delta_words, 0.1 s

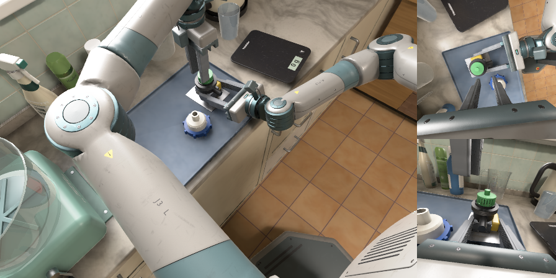R -48 676 564, -72 31 62, 65 0 76, 66. L -69 551 519, 1 100 -1, 63 -1 -78, 34. Base. Camera 1650, -7 87 49, 100 8 0

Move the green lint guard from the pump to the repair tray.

R right 1 tipaway 0 close 10 L right 10 down 13 away 40 ccw 1 B500500500
